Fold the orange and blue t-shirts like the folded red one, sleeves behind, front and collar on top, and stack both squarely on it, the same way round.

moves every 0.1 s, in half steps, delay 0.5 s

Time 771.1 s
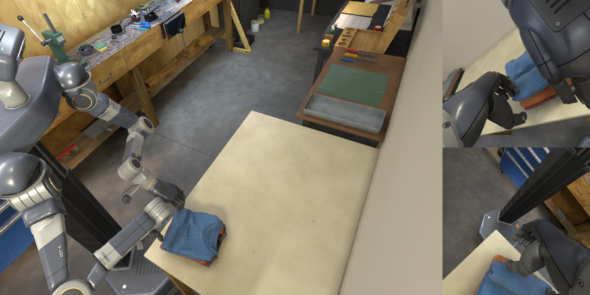C549 R414737352514599495406515532043t515518624i521576626m504576625r488576622l472578609e390676288 L427737383506600498405506532043t515482624i521425625m504424625r487424622l472422609e388706469

hold
hold
hold
hold
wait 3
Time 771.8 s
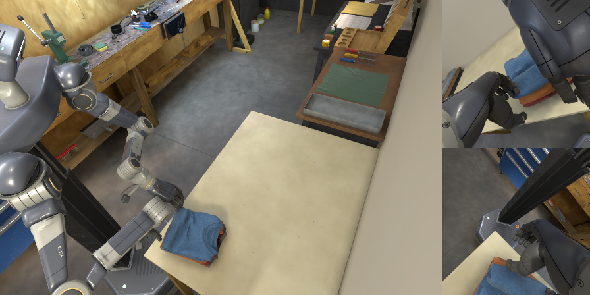C549 R412737352514599495406515532043t515518624i521576626m504576625r488576622l472578609e389676288 L426737383505600499405505532043t515482624i521425625m504424625r487424622l472422609e387706469

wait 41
R496492501500502500500 L497492503e508496500
R494486501 L495484503e508496500
R492482502500504500500 L493480506e506496501
R492480502500506502500 L493480506
R492478502500506502500e499490494 L495478507
R490480500500506500500 L495478507
R491482498500508500500 L495480507
R492482493500512502500 L495482507500502500500
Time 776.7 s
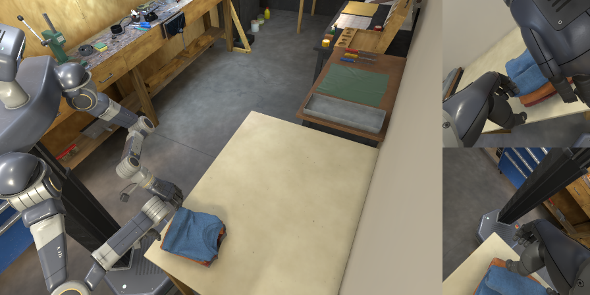C549 R412735352514599495407515533043t515518624i521576626m504576625r488576622l472578609e389676288 L426735384505600498405505532043t515482624i521425625m504424625r487424622l472422609e388706469

R492484492502520502500 L498484509
R492486490502528502500 L498486511498504498500
R491486488503532503500 L499486513
R490486484503532503500 L501486514499504496500
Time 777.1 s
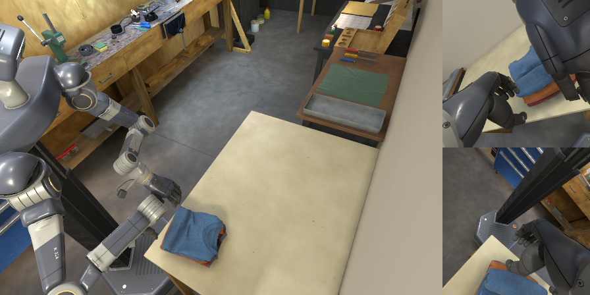C549 R410731352513599495408514538043t515518624i521576626m504576625r488576622l472578609e388674286 L425731385505600498405505532043t515482624i521425625m504424625r487424622l472422609e389705469

R488488480505532503500 L504488518499504496500
R487488478505534503500 L504488520499504496500
R486488474503534503500 L507488521500504498500
R486490472502532502500e439492491 L509488523498504498500
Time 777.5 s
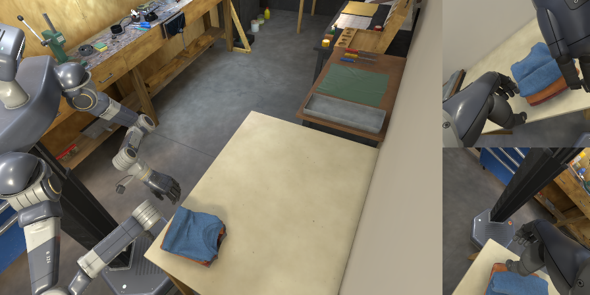C549 R409727350510599494416512553043t515518624i521576626m504576625r488576622l472578609e381674284 L425727387506600497406506534043t515482624i521425625m504424625r487424622l472422609e389705471

R487490470502532502500 L509490523498504498500
R486492466503532503500 L509492525499504496500
R486492466503530503500 L510494527499504496500
R485494467503528503500 L510494527500504498500
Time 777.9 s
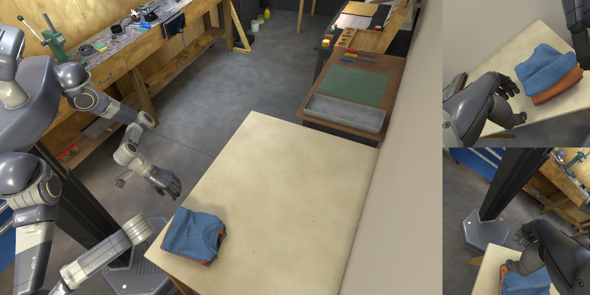C549 R407725345506600496432508573043t515518624i521576626m504576625r488576622l472578609e369675281 L426725390508600497408509537043t515482624i521425625m504424625r487424622l472422609e388704475

R486494466502526502500 L510494527500504498500e499484531
R486496466502526502500e448488507 L512496526e497484531
R488498466502524502500e459456492 L511496524500502498500
R489498468503520503500e477406470 L511498522
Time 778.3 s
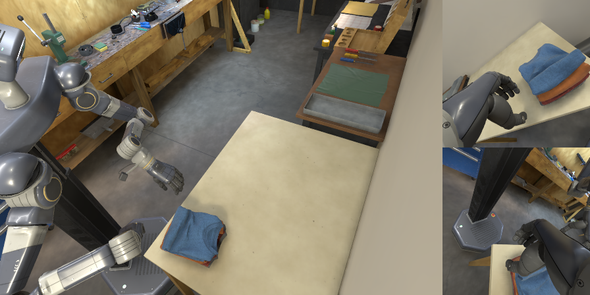C549 R404723337503600497452504588043t515518624i521576626m504576625r488576622l472578609e354674280 L429723395510599495409511540043t515482624i521425625m504424625r487424622l472422609e387703481

R490498473502518502500e493386467 L509498521500502498500
R493498477500516502500e497400476 L506498517498502498500
R495498485500510500500e500442490 L503498512
Re502480498
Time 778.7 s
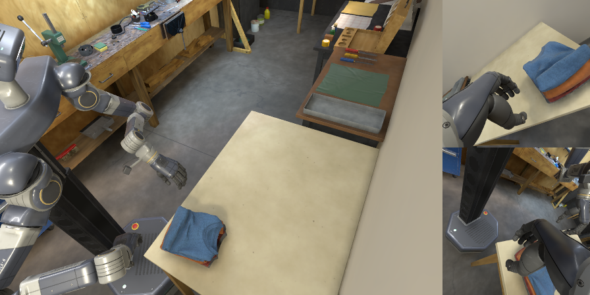C549 R401722330501600499471502596043t515518624i521576626m504576625r488576622l472578609e341672282 L432722401511599495410512542043t515482624i521425625m504424625r487424622l472422609e386700487

L498500502
R498498502500500500500
Rt500496500i500504500m500504500r500504500l500504500
R509500502500502500500t500488500i500512500m500512500r500512500l500512500
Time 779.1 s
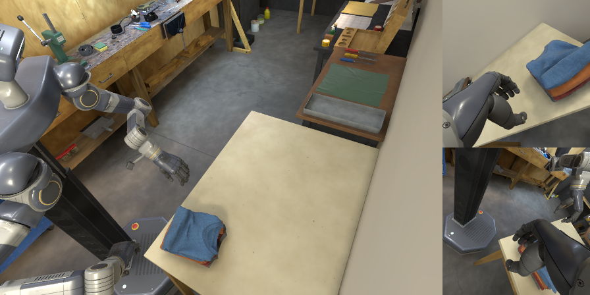C549 R400722323499600500484500599043t515518624i521576626m504576625r488576622l472578609e338651276 L434722405512599494411514543043t515482624i521425625m504424625r487424622l472422609e384697492

R519500502500504500500t500480500i500520500m500520500r500520500l500517498
R524500505500506500500t500480500i500518500m500519500r500518499l500515496
R528500504500506500500i500512500r500512499l500509496
R530500506500506500500
R530500508500508498500
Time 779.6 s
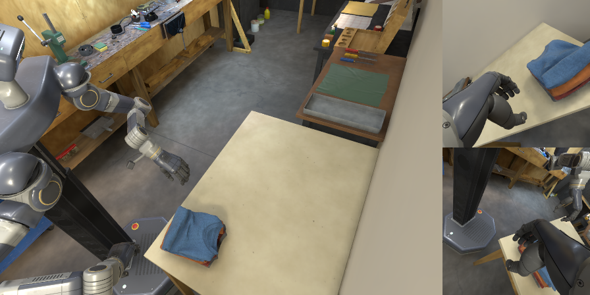C549 R399722323500600500485500599044t515517624i521576626m504576625r488577622l472579609e338648276 L434722405512599494411514543043t515482624i521425625m504424625r487424622l472422609e384697493

R532502507500508498500i500500499e525504494
R533502509500508500500e534504495
R533502511500508500500e532504495
R536502513500510500500
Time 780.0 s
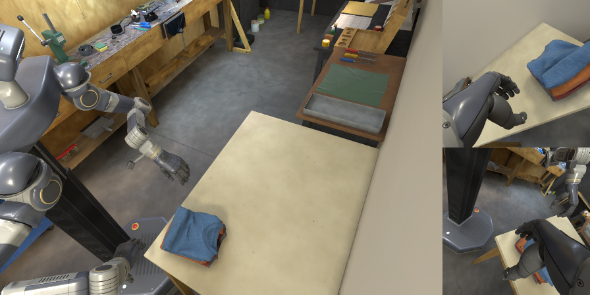C549 R405722324499600500489500599088t515495625i521598626m504598625r488598621l472597606e342650275 L434722405512599494411514543043t515482624i521425625m504424625r487424622l472422609e384697493

R536502513500510500500
R534502515500510498500
R532504518500510498500
R531504520500510500500
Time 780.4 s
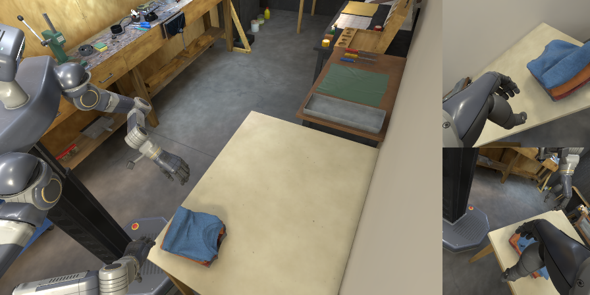C549 R412723325499600500494500600090t515494625i521599625m504599625r488599621l472599605e349652274 L434722405512599494411514543043t515482624i521425625m504424625r487424622l472422609e384697493

R531504522500510500500
R530504524500510498500e533502501
R526504527500510498500
R522504528500510500500
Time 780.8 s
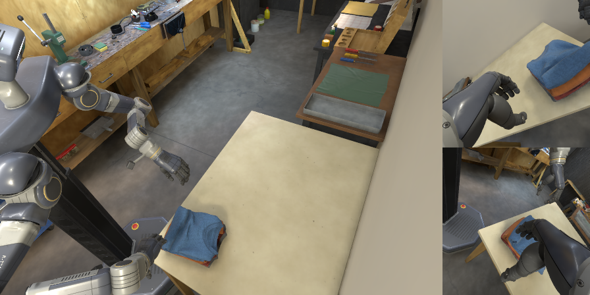C549 R421723328500600500502500600090t515494625i521599625m504599625r488599621l472599605e356654273 L434722405512599494411514543043t515482624i521425625m504424625r487424622l472422609e384697493

R519504533500512500500
R518504535500512498500
R518504537500512498500
R517504541500512500500
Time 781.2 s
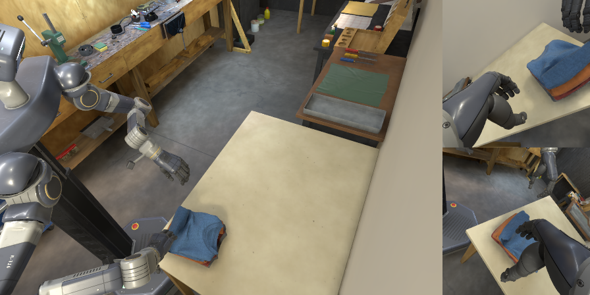C549 R428725332500600500510500600090t515494625i521599625m504599625r488599621l472599605e362655274 L434722405512599494411514543043t515482624i521425625m504424625r487424622l472422609e384697493

R516506544500512500500e534500505
R516506544500512498500e536498506
R515506542502512498500e534498507
R515506540502512500500e532502507
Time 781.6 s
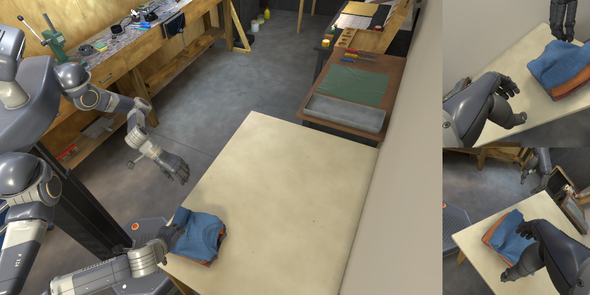C549 R433726339500600500518500598090t515494625i521599625m504599625r488599621l472599605e368656274 L434722405512599494411514543043t515482624i521425625m504424625r487424622l472422609e384697493

R512508534500512500500
R508510529500512500500
R507510523500510500500
R504514520500510498500
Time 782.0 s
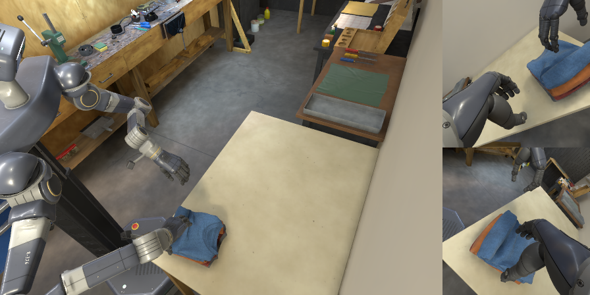C549 R438727348500600500528500596090t515494625i521599625m504599625r488599621l472599605e376657275 L434722405512599494411514543043t515482624i521425625m504424625r487424622l472422609e384697493

R503520516500508498500
R501524512500506500500
R499526506
R497524503
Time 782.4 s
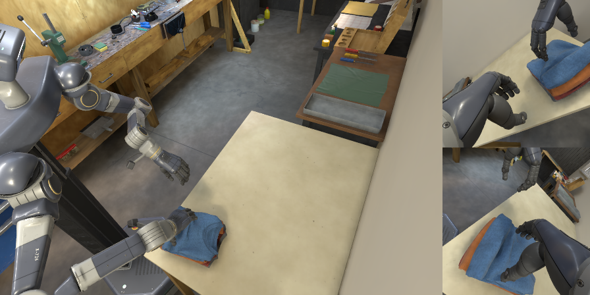C549 R441730356500600500536500593090t515494625i521599625m504599625r488599621l472599605e382657277 L434722405512599494411514543043t515482624i521425625m504424625r487424622l472422609e384697493

R494522501
R496518501e503506503
R498510500
hold
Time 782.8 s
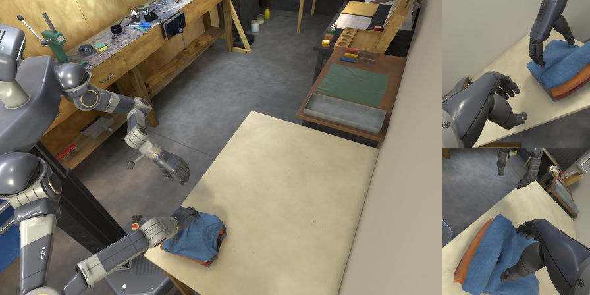C549 R442734359500600500542500591090t515494625i521599625m504599625r488599621l472599605e385659279 L434722405512599494411514543043t515482624i521425625m504424625r487424622l472422609e384697493

hold
hold
hold
hold
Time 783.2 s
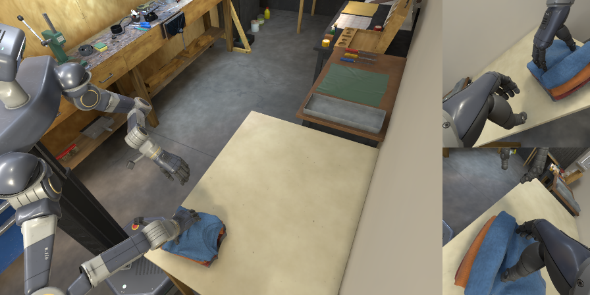C549 R442739359500600500542500591090t515494625i521599625m504599625r488599621l472599605e385662280 L434722405512599494411514543043t515482624i521425625m504424625r487424622l472422609e384697493

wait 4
R495498503
R491498504
R487498505
R485498505500498498500
R483498506
R481498508500498500500
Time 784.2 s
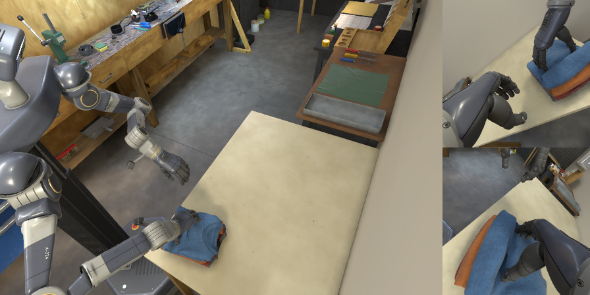C549 R442740359500600500542500591090t515494625i521599625m504599625r488599621l472599605e385662280 L434722405512599494411514543043t515482624i521425625m504424625r487424622l472422609e384697493

R481500508
R481500508500498500500
R481498508500496500500
R481498506
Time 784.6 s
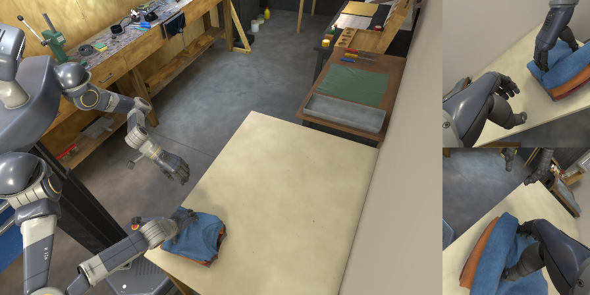C549 R439739360500600500542500591090t515494625i521599625m504599625r488599621l472599605e384662279 L434722405512599494411514543043t515482624i521425625m504424625r487424622l472422609e384697493

R483498506500498500500
R483498508
R485500505500498500500
R489500505
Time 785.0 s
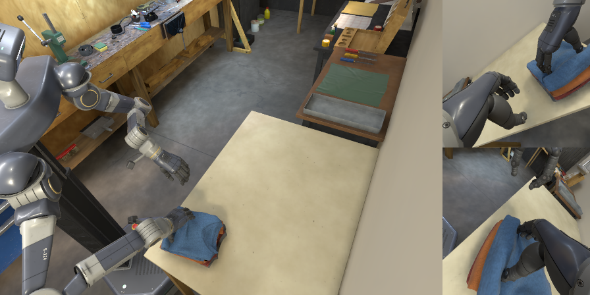C549 R435739362500600500540500592090t515494625i521599625m504599625r488599621l472599605e383662279 L434722405512599494411514543043t515482624i521425625m504424625r487424622l472422609e384697493

R493498504
hold
hold
hold
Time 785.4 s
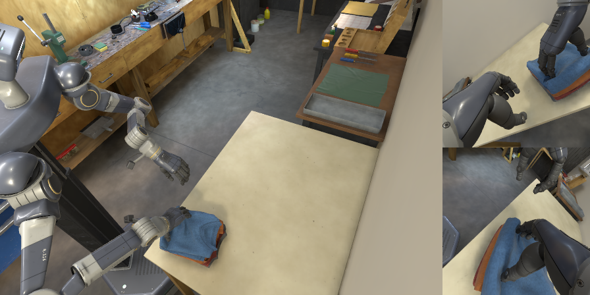C549 R432739363500600500539500592090t515494625i521599625m504599625r488599621l472599605e382662279 L434722405512599494411514543043t515482624i521425625m504424625r487424622l472422609e384697493

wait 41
R498490500
R498480500
R500474500
R500472500e505478495
R499470496
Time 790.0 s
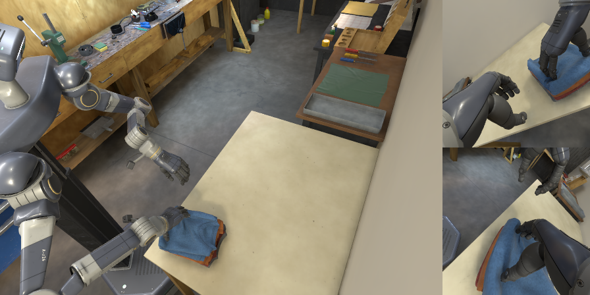C549 R431739364500600500538500592090t515494625i521599625m504599625r488599621l472599605e382662278 L434722405512599494411514543043t515482624i521425625m504424625r487424622l472422609e384697493

R496468491
R492466483
R489468476
R488476472
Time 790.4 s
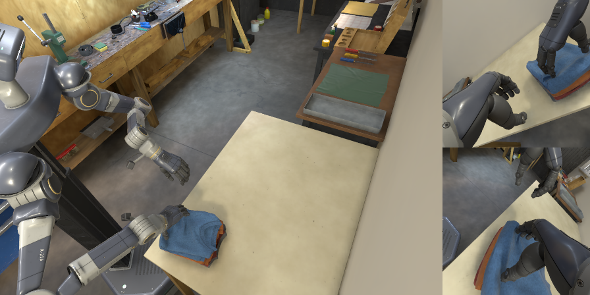C549 R431735363500600500538499592090t515494625i521599625m504599625r488599621l472599605e381660278 L434722405512599494411514543043t515482624i521425625m504424625r487424622l472422609e384697493

R485484470500498500500
R485490468
R487492468
R485494467
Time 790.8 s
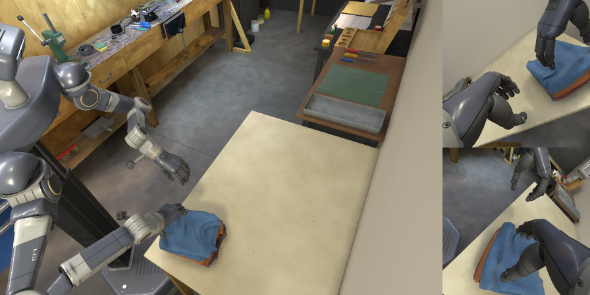C549 R430728360500600500538499592090t515494625i521599625m504599625r488599621l472599605e379655276 L434722405512599494411514543043t515482624i521425625m504424625r487424622l472422609e384697493

R485494467
R482494465e462486496
R482496465
R483496467
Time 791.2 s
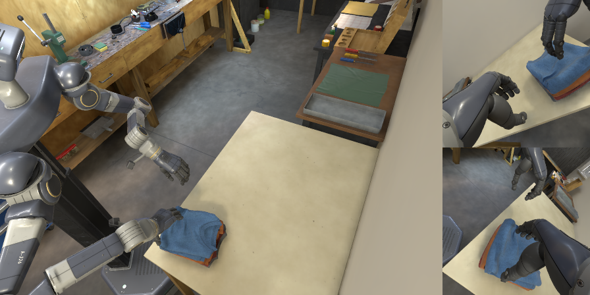C549 R428725353500600501538499593090t515494625i521599625m504599625r488599621l472599605e371652274 L434722405512599494411514543043t515482624i521425625m504424625r487424622l472422609e384697493

R485496467
R485498468
R485500470
R486498474
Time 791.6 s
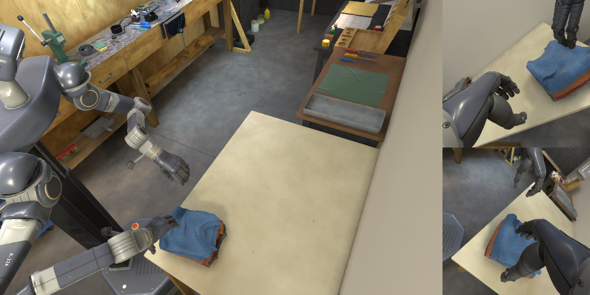C549 R424724345501600501538499593090t515494625i521599625m504599625r488599621l472599605e362650273 L434722405512599494411514543043t515482624i521425625m504424625r487424622l472422609e384697493

R487498478
hold
hold
R498500500
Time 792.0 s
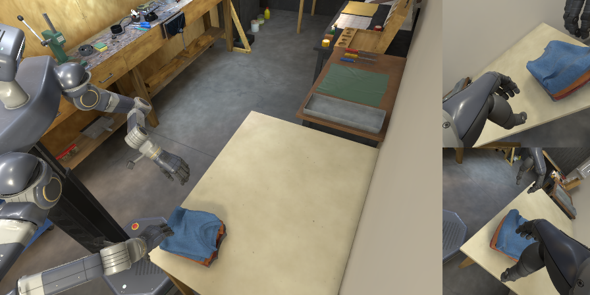C549 R421723338501600501538499593090t515494625i521599625m504599625r488599621l472599605e353649273 L434722405512599494411514543043t515482624i521425625m504424625r487424622l472422609e384697493

hold
Rt501501500l501498501
R498498502t518511502i500508498m500504500r500501500
Rt547536495i502518493m500514498r499509499l499501500
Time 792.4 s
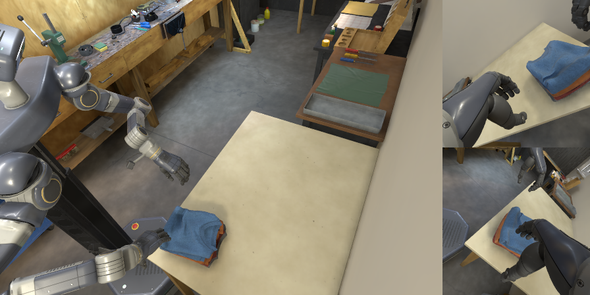C549 R419723334500600501538499593090t515494625i521599625m504599625r488599621l472599605e348649274 L434722405512599494411514543043t515482624i521425625m504424625r487424622l472422609e384697493

Rt558564478i504535480m500534492r498522494l495510495
Rt538582459i505534476m500542484r496534485l491516489
Rt498577455i503522482m501536481r496533480l490520483
Rm501517488r498517488l492516485
Ri501505495m500509491r499510491l496510490
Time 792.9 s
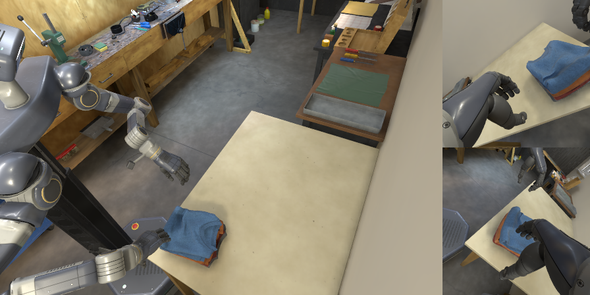C549 R419723334500600501538499593088t525499626i521604624m504601625r487600621l473598606e348649274 L434722405512599494411514543043t515482624i521425625m504424625r487424622l472422609e384697493

Rt489507497r499506494l498504495
Rr499505495l499502497
R499502506503500497500l499502497
R501506512505500497500l500501498
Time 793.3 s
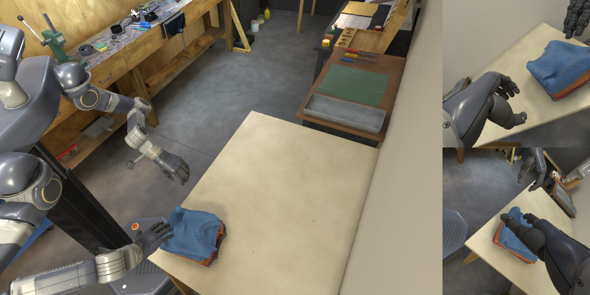C549 R420723334500600501538499593038t572590582i526640601m504647608r483638605l464615594e348649274 L434722405512599494411514543043t515482624i521425625m504424625r487424622l472422609e384697493

R501510516507500496500t500501499
R502512518509498496500
R503512522511498495500e499524504
R503514524511500495500
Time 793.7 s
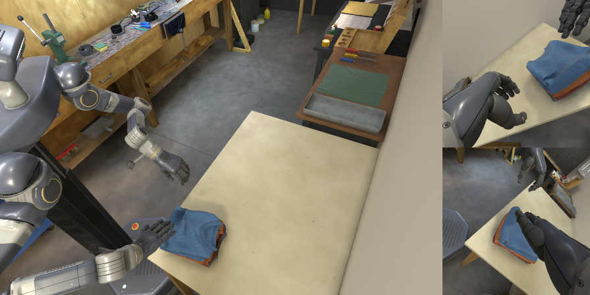C549 R420723334501600501537499593030t556603575i527644597m504653602r482645598l460622586e348649274 L434722405512599494411514543043t515482624i521425625m504424625r487424622l472422609e384697493

R503516524511500495500t501500500
R504518526513498495500
R504518526515498495500
R504518528515500493500t499500500
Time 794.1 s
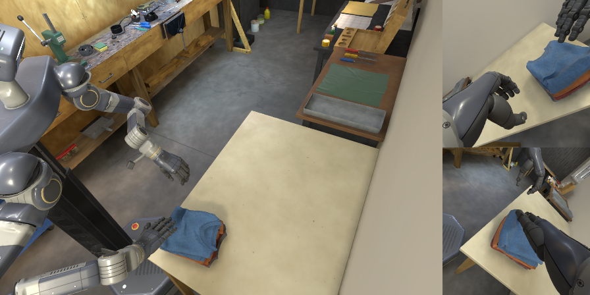C549 R421726338503600508537492593030t556604574i527644597m504653602r482645598l461622585e347654275 L434722405512599494411514543043t515482624i521425625m504424625r487424622l472422609e384697493

R504520528513498493500
R504522528513498495500
R506522529513498495500
R506522529511498495500t498501500
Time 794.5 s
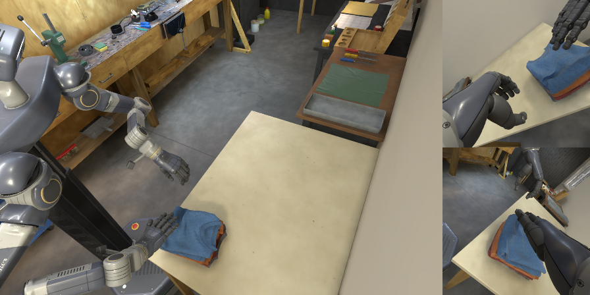C549 R422730344507598517535481592030t557603574i527644597m504653602r482645598l461623585e346662277 L434722405512599494411514543043t515482624i521425625m504424625r487424622l472422609e384697493

R506522527511498495500t500500501
R506522527511498495500t501500500
R506522525509498496500t501500500e508530517
R506522525509498496500e511524514
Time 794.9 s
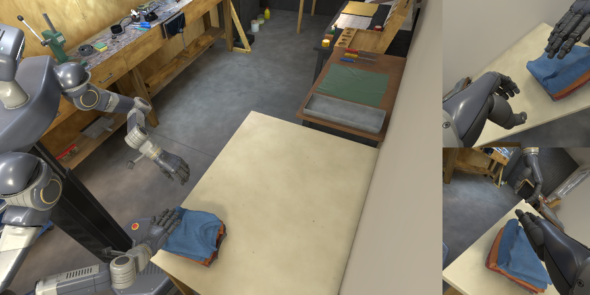C549 R424734350511595528533470589030t557603574i527644597m504653602r482645598l461623585e345672281 L434722405512599494411514543043t515482624i521425625m504424625r487424622l472422609e384697493

R505520523509498496500t499500500e512518510
R503518522508500498500e515510505
R502516518506500499500e511512506
R503512516505498497500e506516511
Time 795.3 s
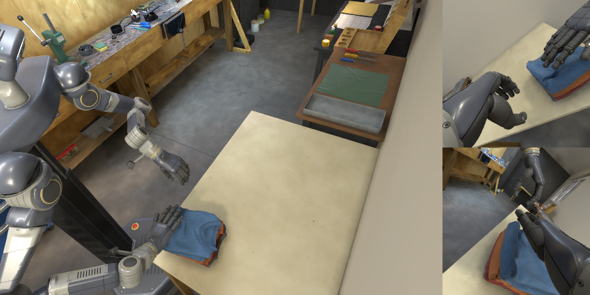C549 R425739356513592537531461587030t557604574i527644597m504653602r482645598l461623585e345680286 L434722405512599494411514543043t515482624i521425625m504424625r487424622l472422609e384697493

R500506510
hold
hold
hold
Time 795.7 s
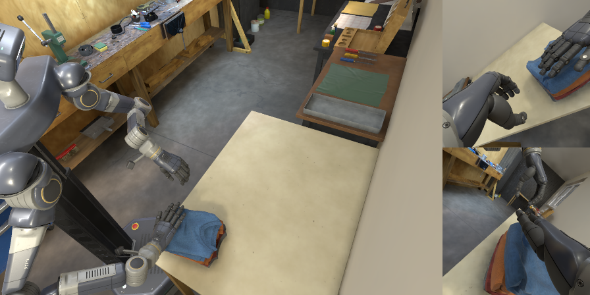C549 R427744362515589543529455584030t555604574i527644597m504653602r482645598l461623585e348684288 L434722405512599494411514543043t515482624i521425625m504424625r487424622l472422609e384697493

hold
R498500500
R500504502
R501508506
R499508506
R499508506
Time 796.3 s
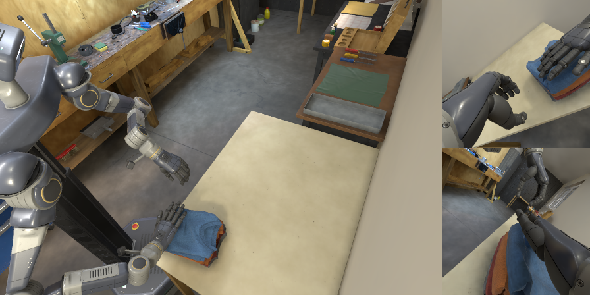C549 R427745363515588544528453584030t556604574i527644597m504653602r482645598l461623585e349687289 L434722405512599494411514543043t515482624i521425625m504424625r487424622l472422609e384697493

R499508506
R499510504
R498510502
R498510502
